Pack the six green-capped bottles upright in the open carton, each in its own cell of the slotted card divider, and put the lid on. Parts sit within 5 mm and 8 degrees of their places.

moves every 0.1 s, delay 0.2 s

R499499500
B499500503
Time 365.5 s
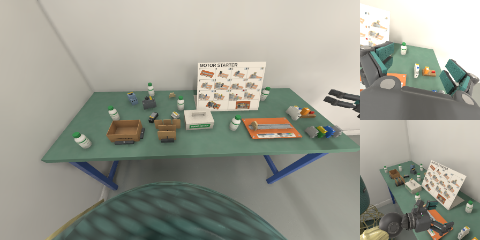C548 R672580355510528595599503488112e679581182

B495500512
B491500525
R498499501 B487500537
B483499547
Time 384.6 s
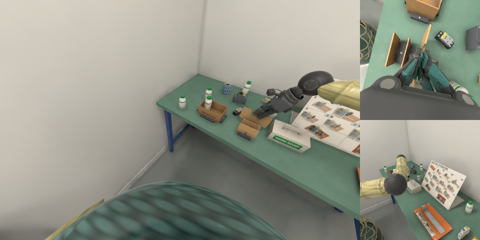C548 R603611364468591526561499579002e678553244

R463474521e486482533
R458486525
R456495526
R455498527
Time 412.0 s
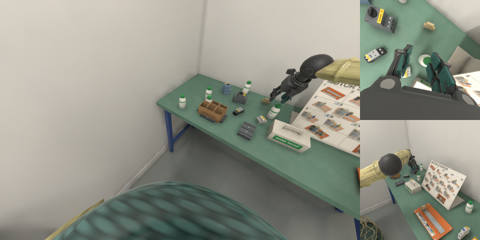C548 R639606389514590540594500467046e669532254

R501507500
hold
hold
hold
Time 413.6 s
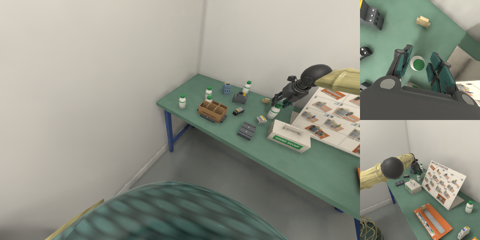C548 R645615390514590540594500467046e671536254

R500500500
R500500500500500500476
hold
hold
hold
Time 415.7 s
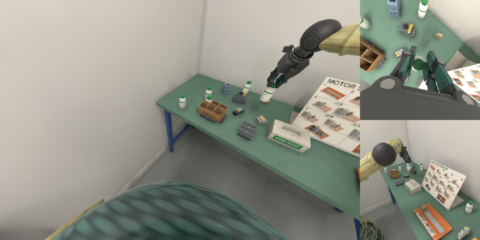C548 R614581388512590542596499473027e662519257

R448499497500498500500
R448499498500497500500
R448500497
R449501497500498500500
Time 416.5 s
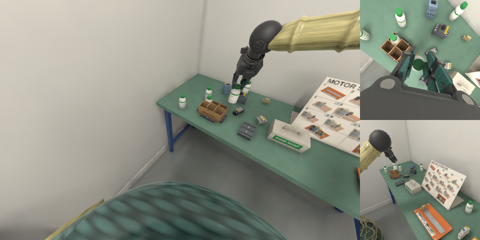C548 R569582385509590542598499480027e644506275

R491525499
R498518499
R499512499
R499505500
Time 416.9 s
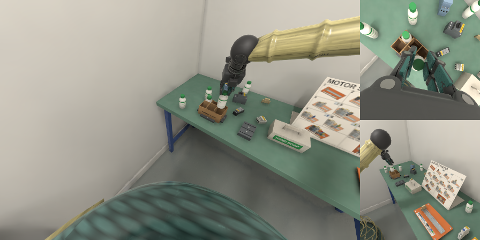C548 R558591384508590542598500481027e639506283

hold
hold
hold
hold
hold
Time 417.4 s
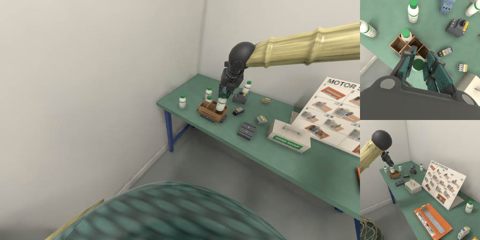C548 R557595384508590542598500481027e639507284

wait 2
R502499500
R503500500
R502502500
R500504500
R499506500
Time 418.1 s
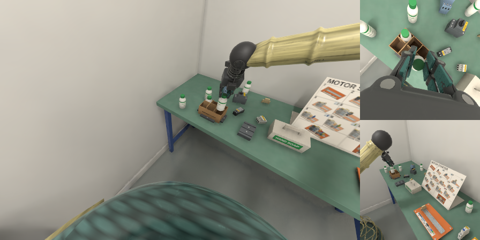C548 R558594384508590542598500481027e639508284

R500509500
R500513500
R500516500
R500517499
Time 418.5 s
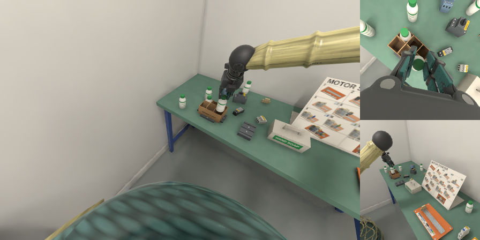C548 R558597384508590542598500481027e639509284

R499517499
R499517500
R500518500
R500519499
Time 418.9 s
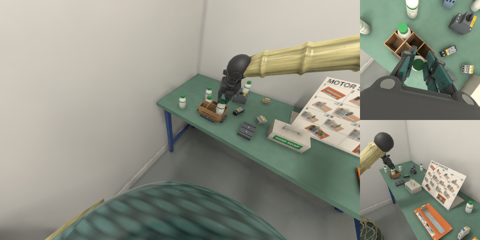C548 R558605384508590542598500481027e639511287

R500518499
R500513500
R499507500
R499503500
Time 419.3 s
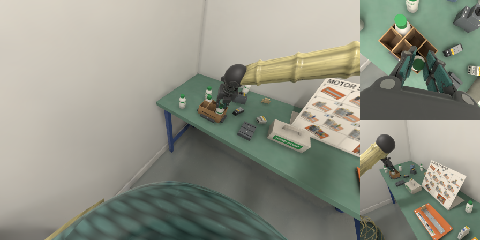C548 R558613384508590542598500481027e639514290

R500501500
hold
hold
R500500500500500499510
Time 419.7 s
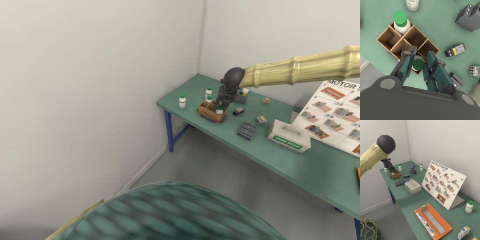C548 R558615384508590542598500481027e639515291

R500500500500500499508
hold
hold
R499495500
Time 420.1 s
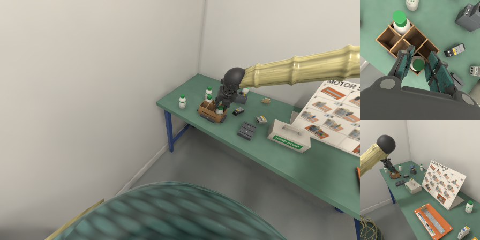C548 R558615384508590542598500481035e639515291

R498485500
R491478504500498500500
R478476512500496500500e489494508
R465482519500494500511
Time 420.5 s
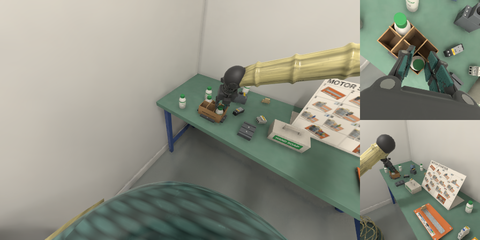C548 R558613384509590542598499481035e639513290

R457490524500491500500
R453495525500489500500
R452498525501489500500
R452500525501489501500
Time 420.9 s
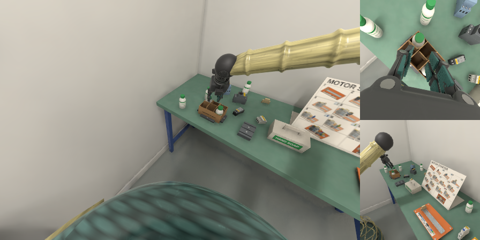C548 R547605390505590542599499489039e630512297

R452500525501488501500
R452501525501488500500
R452502526501489500500
R457505523500491501500
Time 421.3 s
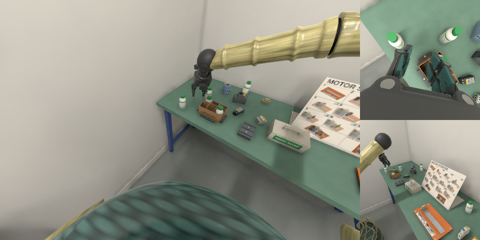C548 R523604403497590543600499508046e617514310

R467509518
R480512511501498500500
R492511504
R499508500
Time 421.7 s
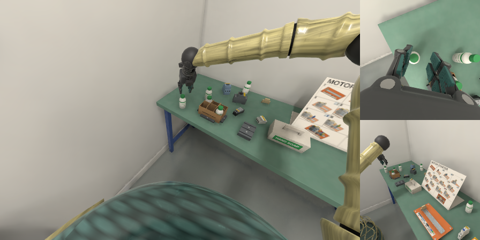C548 R505607412492591541598500520046e603520321

hold
hold
hold
hold
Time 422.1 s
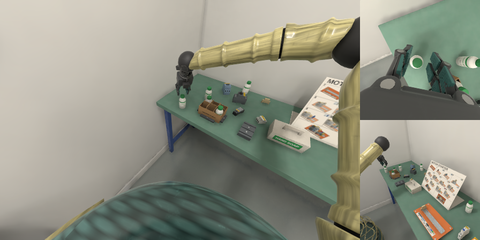C548 R503610413492590542598499521046e601521323

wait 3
R501500500
hold
R500500500
hold
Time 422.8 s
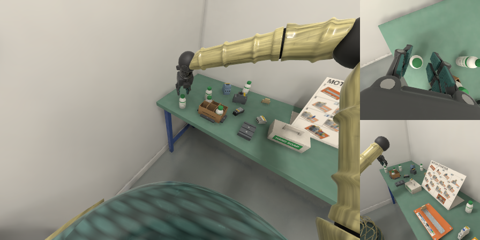C548 R503610413492590542598499521046e601521323

hold
R499508500
R498515501500500501500
R499515501
R500510500
R500505499
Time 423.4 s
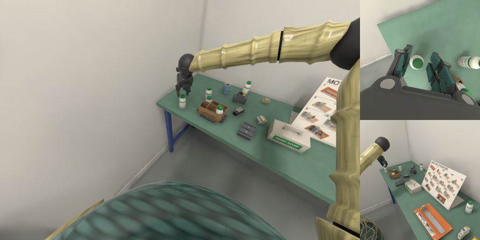C548 R503614414491590542598500521046e601523324

hold
hold
R500500500500500500476
hold
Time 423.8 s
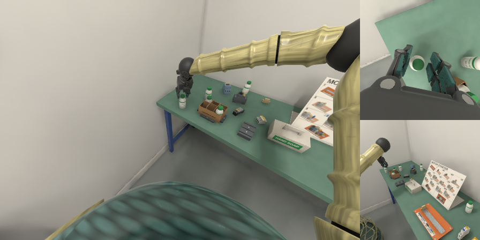C548 R503617414491590542598500521046e601524324

hold
hold
R499498499
R499491499
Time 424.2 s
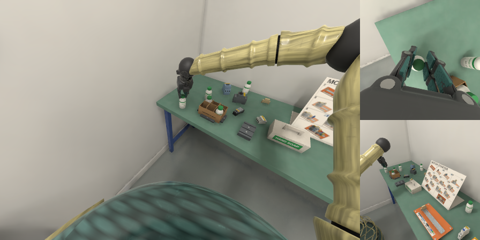C548 R503617414491590542598500521027e601524325

R500481500500500500494
R500468500
R500457500
R502452499500501500500
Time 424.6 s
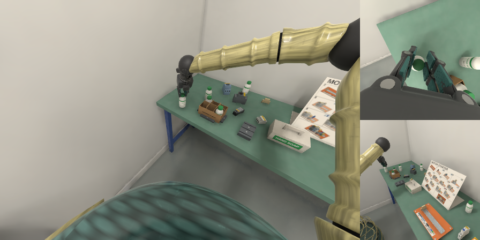C548 R503614414491590542598500521027e601522323

R506452496
R516457492500502500500
R527463487
R536475482
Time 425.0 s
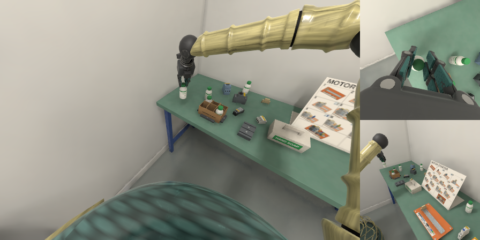C548 R504596413491590542598500520027e603515318

R541485480500501500500e536497474
R543494478499502500500
R544499478
R545502477500501499500
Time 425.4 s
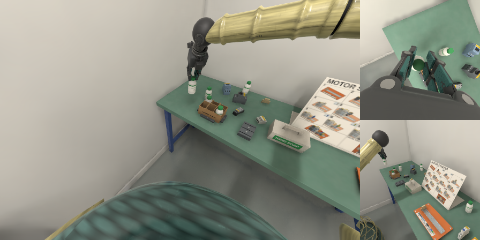C548 R519581406492590543598500518027e616510307

R544506478500502499500
R539512480
R531519484499501500500
R518524491
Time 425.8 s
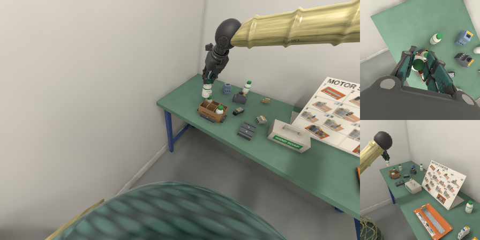C548 R536581397493590543599500516027e632510294

R506524497
R501518500
R499511499
R499504499
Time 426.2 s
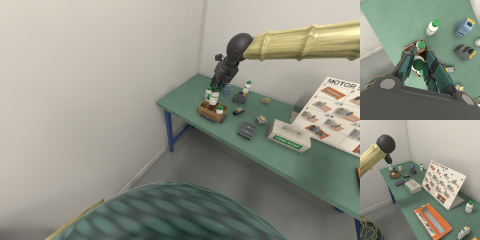C548 R547591392493590543599500515027e640514290

hold
hold
hold
hold
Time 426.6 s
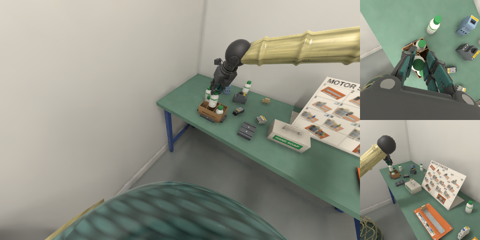C548 R547594392493590543599500515027e640515290

hold
R500500500
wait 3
R500501500
R501504500
R500507500
R499510500
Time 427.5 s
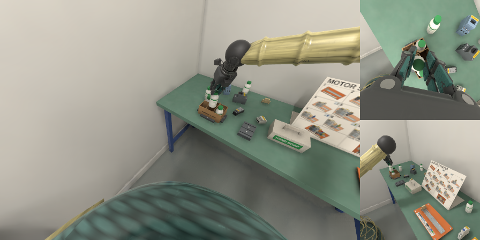C548 R548595392493590543599500515027e640516290

R499513500
R500516500
R501517500
R500517499e503510505
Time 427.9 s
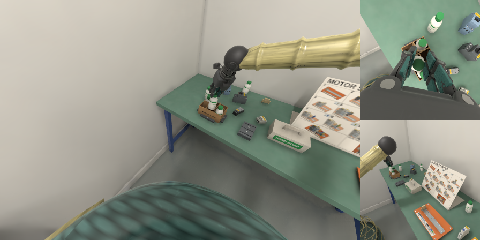C548 R548600392494590543599500515027e640517292

R499517499
R500518500
R500519500
R499518499
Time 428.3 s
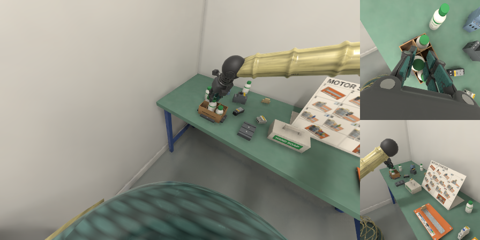C548 R548608392493590543599500515027e641521294

R499513499
R500508500
R500503500
hold
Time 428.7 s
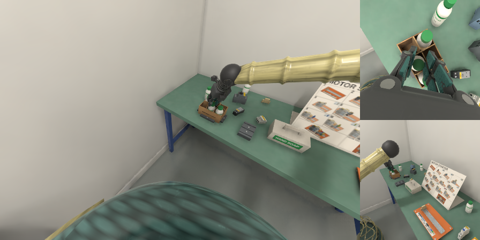C548 R548615392493590543599500515027e640524296

hold
R500500500500500500510
R500500500500500500508
hold
hold
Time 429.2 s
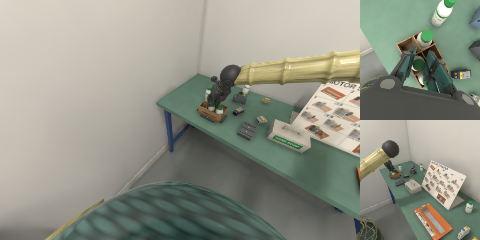C548 R548615392493590543599500515031e641524296

R499495500
R499487501
R500480508500501500500
R501477520500502500500
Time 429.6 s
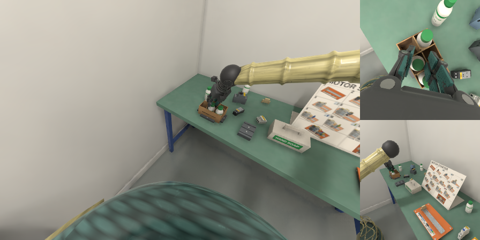C548 R548615392493590543599500515035e640524296

R502480534500503500511
R503488544500504500500
R503495549500505500500
R503498550501506500500
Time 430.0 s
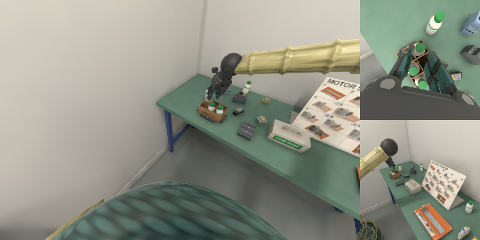C548 R548606400495590543599500512039e637521298

R503500550501506499500
R503502550501505499500
R502506544501504500500
R502510533
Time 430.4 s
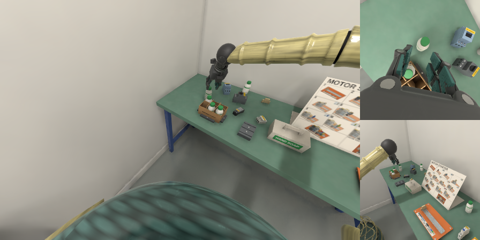C548 R550604422498590543600500504046e627524309

R502512519
R501511507
R500507501
hold
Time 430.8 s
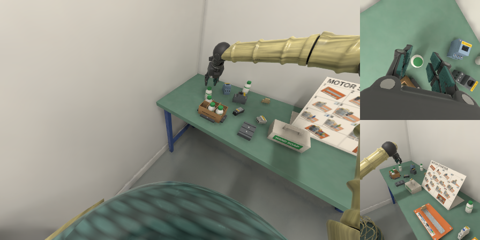C548 R550608437500590543600500500046e620530317

hold
R500500500
hold
hold
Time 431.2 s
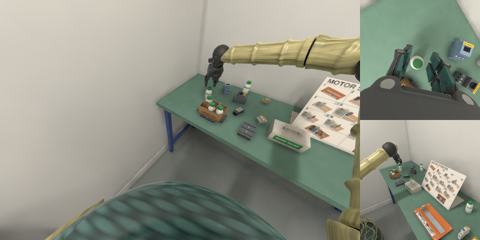C548 R551610437500590543600500500046e620531318

hold
R500508499
R500515499
R500516500
R500511500
hold
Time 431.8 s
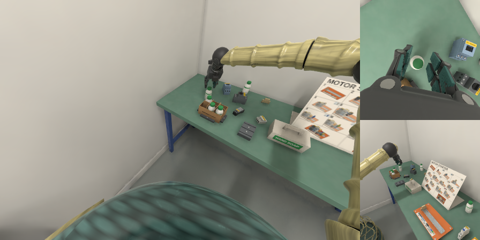C548 R551613437500590544600500500046e620532318

R500501500
R500500500500500500476
hold
hold
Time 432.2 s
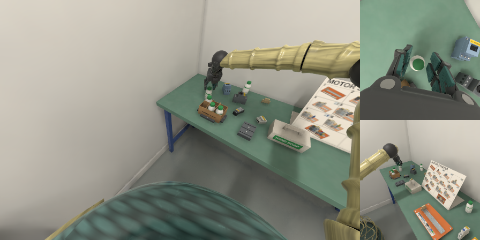C548 R551616437500590544600500500046e620533319

hold
hold
hold
R500498500501500500494
R500490500
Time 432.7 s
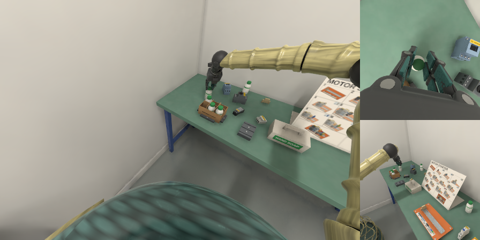C548 R551616437500590543600500500027e620533319

R500479500
R499464500
R499453499499501499500
R501447495
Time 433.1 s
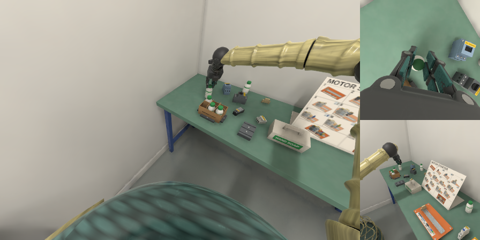C548 R551610437500590544600500500027e620532318

R503449489e506481485
R508457477e515481478
R512467465500501500500
R514479456
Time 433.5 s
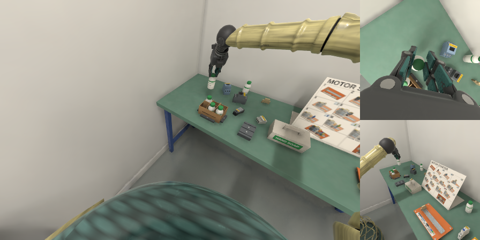C548 R552591435501590544600499500027e621523313

R515490451
R517499449
R517504450
R515511453499501500500
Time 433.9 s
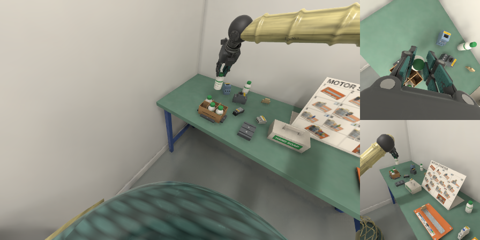C548 R558581414501589545600499499027e632515298

R513518459
R508525474
R503528489
R500522498
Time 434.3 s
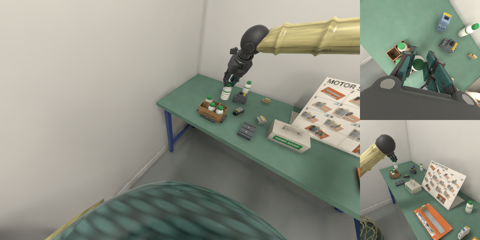C548 R564585397502589545600499498027e644514284

R499513499
R500505499
hold
hold
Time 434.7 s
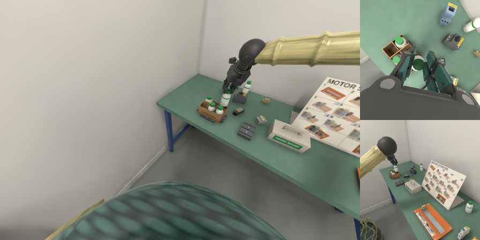C548 R565594394502590544600499498027e646516284

hold
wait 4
R499502500
R498505500
R499508500
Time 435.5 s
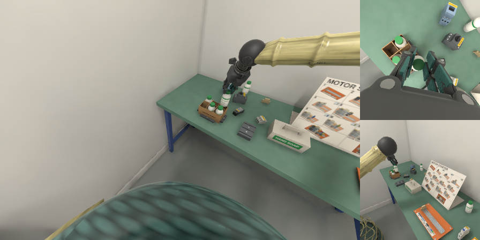C548 R565595394502590544600499498027e646517284

R500509499e503508502
R500512499e503509503
R500515500e502507504
R499517500e502506504
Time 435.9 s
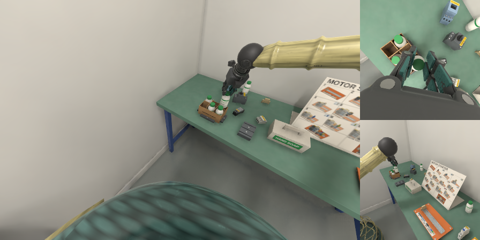C548 R565598394502590544600499498027e646518285

R499518500e501506504
R500518500
R500517500
R500518499
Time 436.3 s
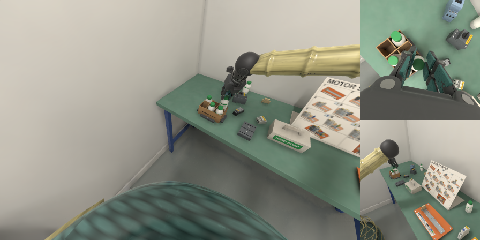C548 R565605394502590544600499498027e647521287

R500518499
R499513500
R499507500
R500503500
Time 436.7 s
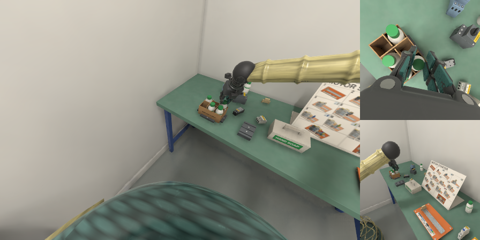C548 R565613394502590544600499498027e647524289

hold
hold
R500501500500500500510
R499501500500500500508
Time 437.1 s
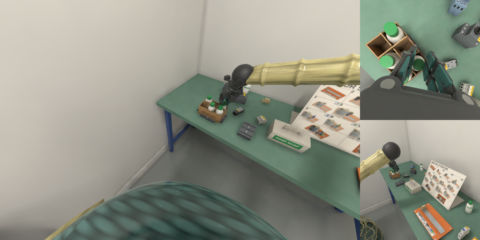C548 R565615394501590544600500498027e647525290

hold
hold
R500494499
R501485499
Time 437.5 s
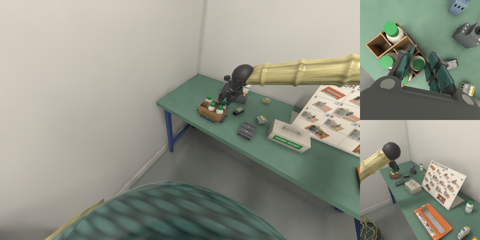C548 R565616394501590544600500498037e647525290

R508476497
R520471492
R533472487500500500511
R542477484500501500500
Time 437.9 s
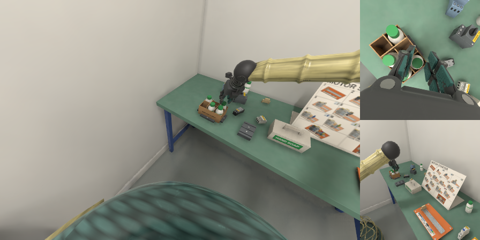C548 R567610393501590544600500498035e648523287

R545483482
R546486482500502500500e526509460
R547488481e524511460
R548488481500502500500e521511460
